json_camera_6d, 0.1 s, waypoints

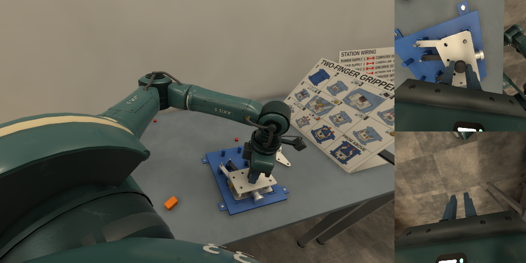R 459 324 101, 0 77 64, -26 -62 74, 18. L 167 130 485, 0 76 65, -26 62 -74, 26. Base. Head 46 40. Camera 483, 0 -76 -64
{"right": {"position": [0.459, 0.324, 0.101], "rotation": [-0.966, 0.166, -0.197, -0.257, -0.619, 0.742], "gripper": 0.018}, "left": {"position": [0.167, 0.130, 0.485], "rotation": [0.965, 0.172, -0.199, -0.263, 0.623, -0.736], "gripper": 0.026}, "base": [0.000, 0.000, 0.000], "head": [0.809, 0.701]}

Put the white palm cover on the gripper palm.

{"right": {"position": [0.459, 0.324, 0.102], "rotation": [-0.964, 0.170, -0.204, -0.266, -0.617, 0.741], "gripper": 0.018}, "left": {"position": [0.167, 0.134, 0.488], "rotation": [0.965, 0.167, -0.200, -0.261, 0.617, -0.743], "gripper": 0.015}, "base": [0.000, 0.000, -0.001], "head": [0.808, 0.701]}
